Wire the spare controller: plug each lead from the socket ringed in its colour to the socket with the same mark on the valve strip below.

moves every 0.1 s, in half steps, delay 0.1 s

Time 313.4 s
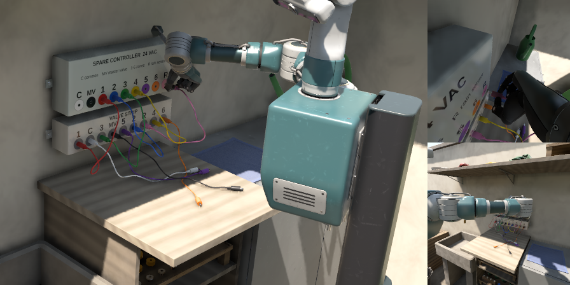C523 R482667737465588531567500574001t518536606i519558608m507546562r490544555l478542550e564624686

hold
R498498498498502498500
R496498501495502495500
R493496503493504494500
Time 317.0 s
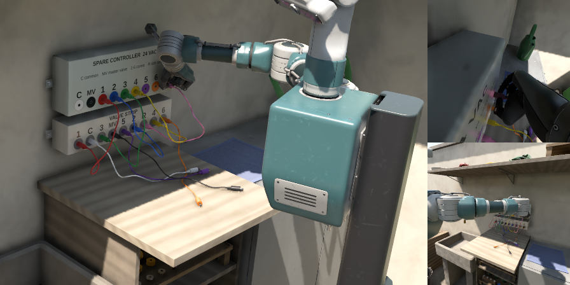C523 R478667741465587534570500572003t515536605i518560608m507546563r490544556l478542550e557625685

R507496489t500497502
R517486481t500496501i500503500
R521478472500494500500t500498499i499501499
R514470454500474500500t501497499i499503499m500499505r500500503l500499501
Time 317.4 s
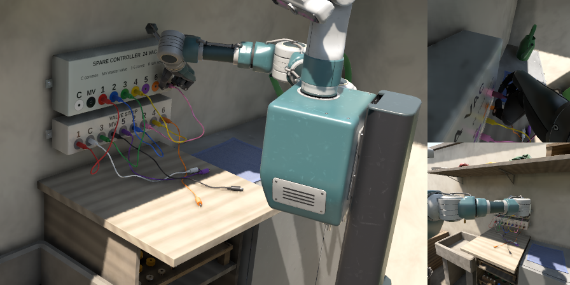C523 R479666739465587533569500572008t515532606i518563608m507546563r490544556l478542550e559624686

R504466435500452500500t501498500m500499506r500498506l501498505
R491466420498428498500i500501500m500500506r500496505l501497505
R479468409498408498500t501499501m500500505r500498505l501499505
R479472413498398500500m499499505r500500502l500500503
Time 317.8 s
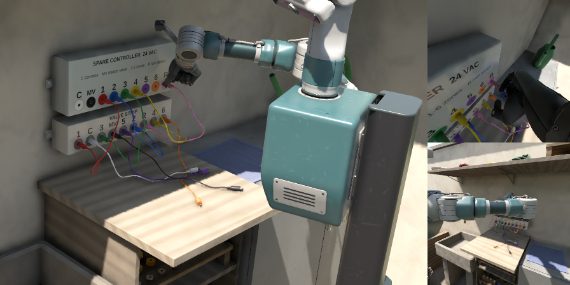C523 R478659724456588516534500594010t516530606i518565607m507545569r490541562l479539555e573623686

R485476421498396500500r500500502l500500503
R491482432500400500500r500500502
R493486439500402502500m500500501
R496488446500406502500r500500502l501500501
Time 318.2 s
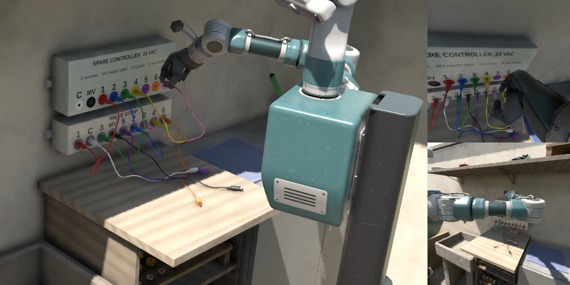C523 R475655707457589482462500592010t517529606i518565607m506544573r490541565l478539559e588623685

R501490451500410502500
R511498453498414502500
R523506454498414502500
R534512457498412502500
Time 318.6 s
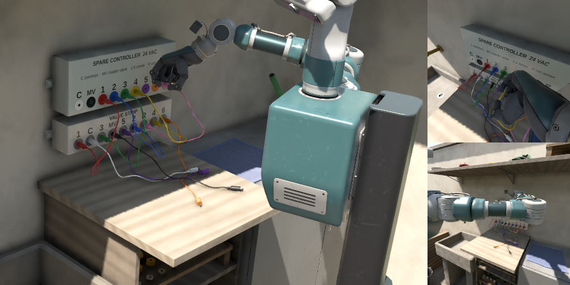C523 R477654696477588459413500549010t517529606i518565607m506544574r490541566l479539559e590623684

R545522455498406500500
R554530453500402500500
R563542459500404500500e463500508
R571556467498412500500e470498506
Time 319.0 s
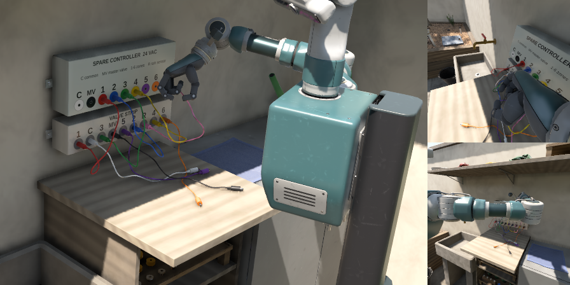C523 R488659686508588454401500483010t517529606i518565607m506544574r490541566l479539559e585625685

R579570477498422500500
R586584482498428498500
R587590487498432498500
R582592492500438498500
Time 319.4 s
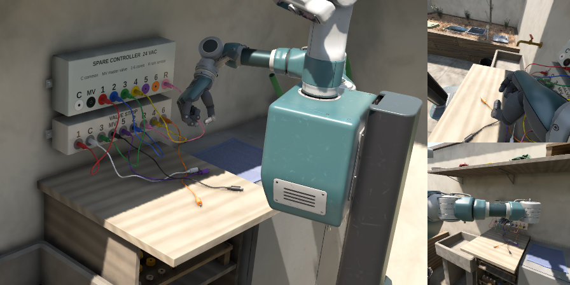C523 R506675683532588465426500432010t517529606i518565607m506544574r490541566l479539559e582626686

R572594500500446500500
R564596508500456500500
R556598515500462498500
R547596517500468500500
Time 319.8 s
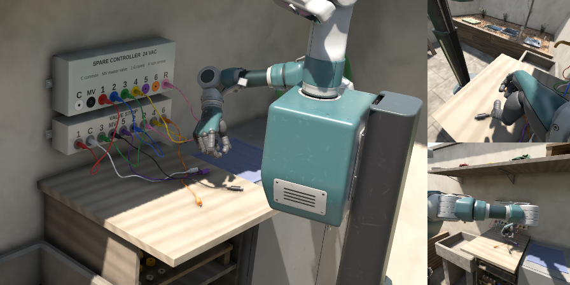C523 R521696684542588479456500410010t517529606i518565607m506544574r490541566l479539559e580631685

R534584512500474500500e474524498
R523568507502480500500e471518500
R510542502502486500500
R502522498
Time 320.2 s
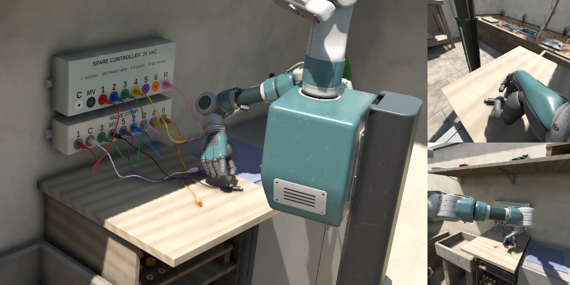C523 R528713687546588487473500404010t517529606i518565607m506544574r490541566l479539559e575636685

R500508498502498500500
hold
hold
R501498496500500500500
R503500497
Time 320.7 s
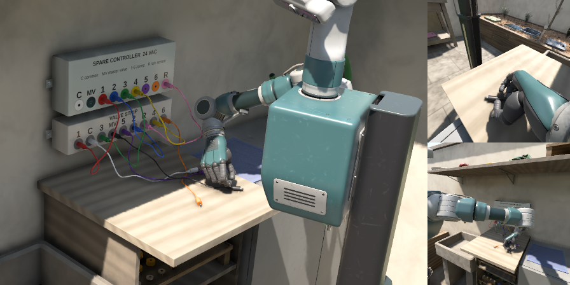C523 R528715687546588488474500403010t517529606i518565607m506544574r490541566l479539559e573637685

R507506497
R511514496
R511522496
R509524496t500502500i500498500
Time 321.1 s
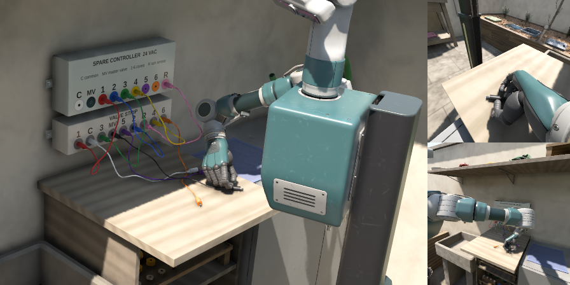C523 R529717687546588488474500403010t517529606i518565607m506544574r490541566l479539559e574638685

R505520495t501503499i500498499r500500499
R501512496t500501500i500498500r500499500
R500506498t500501499
Rt500503499i501497499m500500498r500500498l500500498
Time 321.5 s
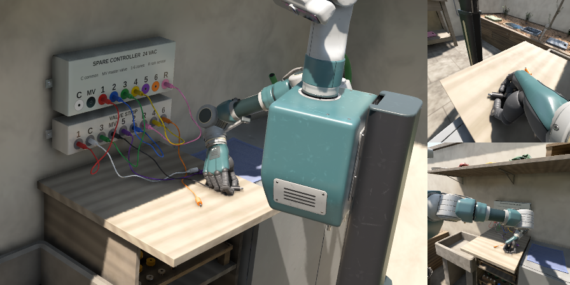C523 R530721687546588488474500403008t518531606i518564607m506544574r490540566l479539559e573640685

Rt500505498i501495498m500500497r500500497
R502502498500498500500i501495498m500500497r500500497l501500497
Rt500504499i500496499m500500497r500500497
Rm500500497r500500497l501500498
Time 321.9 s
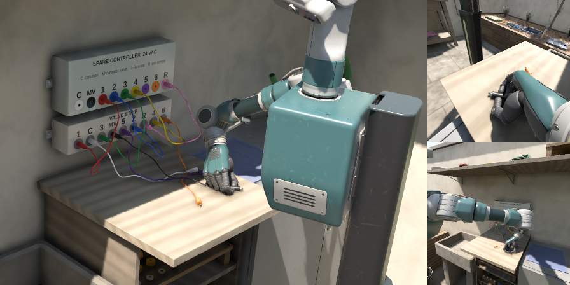C523 R530721687546588488475500403003t518534604i519560606m506543571r490540563l479539557e573640685

Ri500497500m500500497r500500497l500500498
Rt500504499i501496499m500500497r500500497l500500498
R501502496t500505499m500500497l500500498
Rm500500497r500501498l500501498
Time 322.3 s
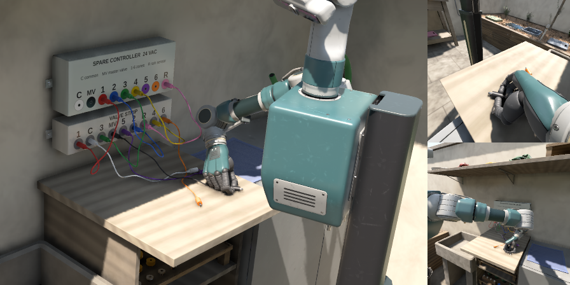C523 R530721687546588488475500403002t519535605i519559606m506544567r491540559l479539554e573640685

hold
R503502497i500496499m500501498r499501498l500501499
R503500497t500507497i501494498r499501499l500501499
R500496498t500513494i502489495m500501500r499502500
R497488495500502500500t501518490i503484491r500502500
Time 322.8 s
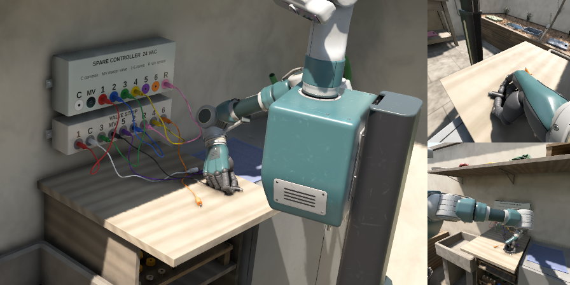C523 R530721687546588488475500403002t519535605i519559606m506544563r490541557l479541552e573640685

R491472486500508500500t501516491i502486492r500501499
R486456472502514500500t501512493i501489494m500500498r500501498l500501499
R476446452502524500500t501508496i501493497
R470442434500536500500
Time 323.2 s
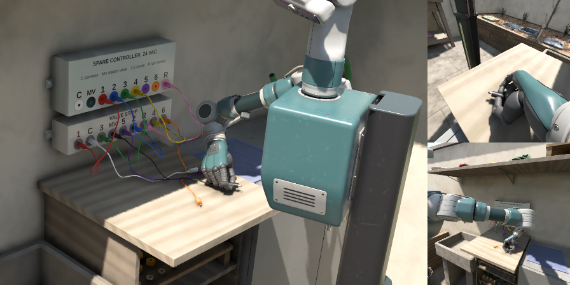C523 R528716685545588486470500405001t518536606i519559607m506545563r490542556l478541551e576638685

R460448421498540500500
R451456417498540502500t501510495i501491496m500500501
R441462417500540502500t501512493i501489494
R436468420500540500500t501514492i502487493e504488501
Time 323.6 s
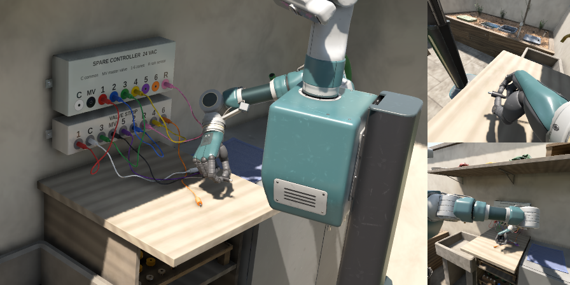C523 R519705669540588474446500416001t518536606i519559607m506545562r490543556l478542551e584633685

R431470423500542500500t502516491i503486492
R428468428500546500500t502518489i503484491
R423466442500552502500t502519488i503483490
R416462452500560502500
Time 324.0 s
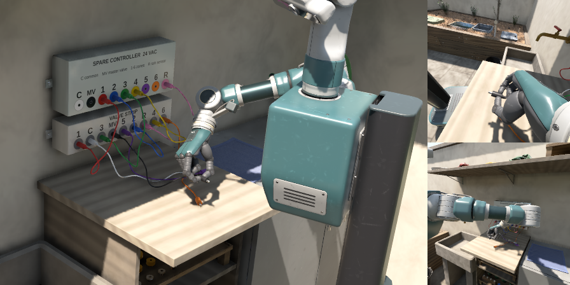C523 R504699653531588464423501437000t518536606i519559607m506545563r490543556l478542551e584631685

R412458462500562502500i503483489
R414452472500556500500
R423442497500536500500
R432432521502520502500t502516490i503485491
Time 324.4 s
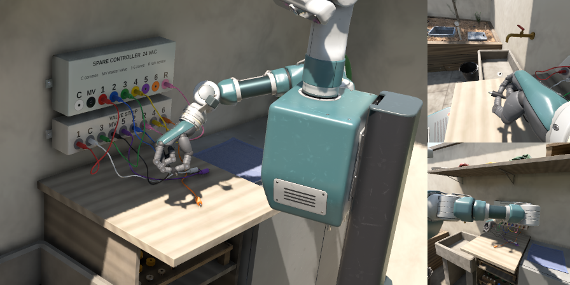C523 R486690644513588454403500474000t518536606i518558607m506545563r490543556l478542551e582630685

R442426548502520502500t501512493i502489494m500501499e472480504
R451424565500530500500t500508495i501493496r500501499l500500499
R459428573500554500500
R464440570502574500500
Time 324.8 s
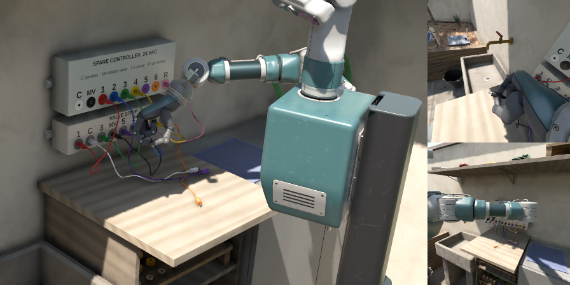C523 R472675654504588453400500492001t518536606i518559607m506546562r490543556l478542550e576627686

R468458558502582500500t501510494i502491495l500500501
R471472545500580500500t501512493i502489494r500500501
R473482537500578500500t502515491i503487492m500499501
R474486533502580498500t502517490i503485491
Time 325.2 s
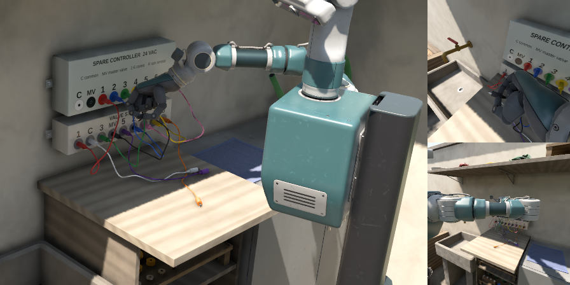C523 R464665667478588458411500546001t518536606i518559607m506546562r490544555l478542550e579623686

R473488531502586500500t502519488i503483490
R467490529502592500500l501500500
R461496528502598500500i503483490
R450500523502600498500
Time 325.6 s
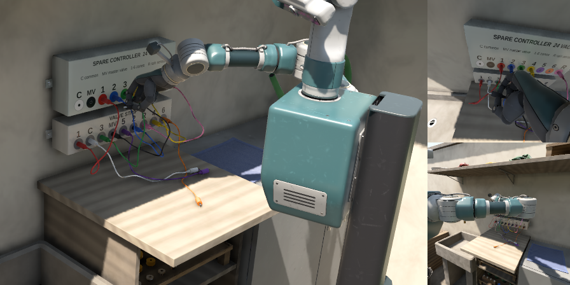C523 R457662676458588478455500589000t518536606i520559607m506545563r490544556l478542551e569623686

R441508515502600498500e343500467
R435516508505594497500e335498449
R436520504511586496500e343504432
R450522505516572493500e365510426
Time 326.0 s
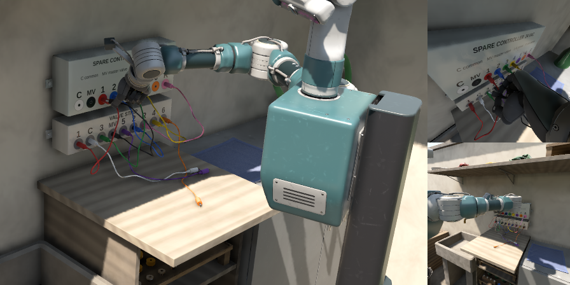C523 R444663682454588512525500597000t518537606i518559607m506545563r490544556l478542551e538622680

R466520507517558489500
R482512506512540490500t502516490i503485491
R491506502508522494500t501512493i502489494m500501499r500500499
R498502500505510497500t501508496i501493497l500500499
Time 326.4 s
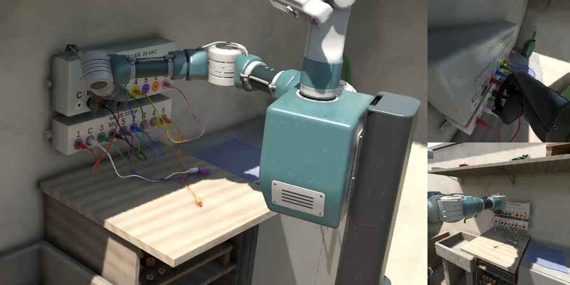C523 R436667684470588538563488577000t518537606i518559607m506545563r490544556l478542551e515624666

R500500498
hold
Ri502492496l500500501
hold
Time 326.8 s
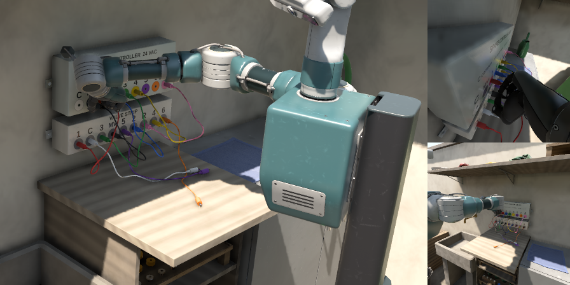C523 R436667685473587541566486574001t518536606i518559607m506546562r490544555l478542550e513625664

R498498500498502498500
R494498501495504495500
R491496502
R493496503
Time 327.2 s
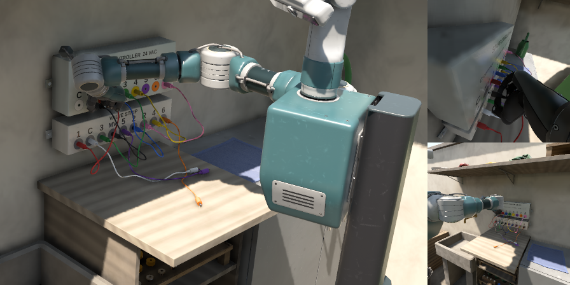C523 R436668685476589539567486573001t518536606i519559607m506546562r490544555l478542551e511625662

R498498502502498502500
R498498500503498503500t501510494i501491495m500499501
R496498499503500503500t501512493i501489494
R494498499503500503500t502514491i502487492
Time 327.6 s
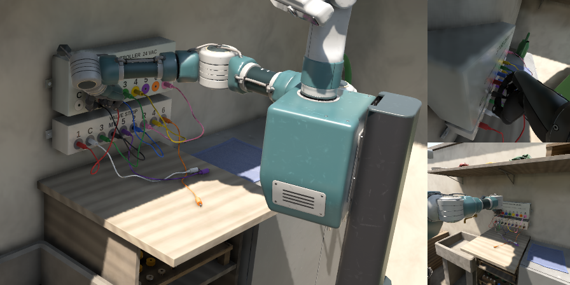C523 R435667686475588540567486573001t518536606i519559607m506545562r490544555l478542551e511625662

R496498501t503516490i503485491
R496498501502500502500t503518489i504484490
Rt503520487i504482488
hold
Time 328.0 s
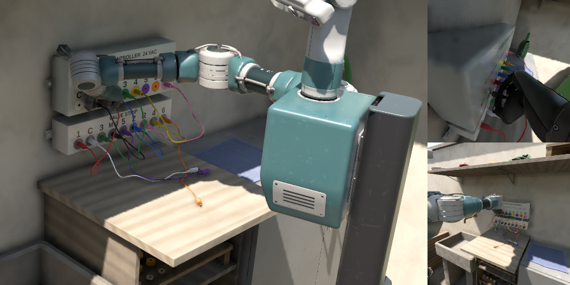C523 R434667686474587541567486573000t518537606i518559607m506545563r490544555l478542551e511625662

hold
R498498500
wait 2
R498500500i504481488
R496500501i504481487
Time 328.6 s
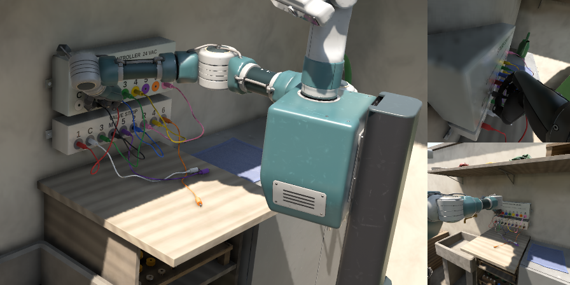C523 R434667687473587541567486573000t518537606i518559607m506545563r490544555l478542551e511625661

R493498503
R493498505
R491500504
R490500506
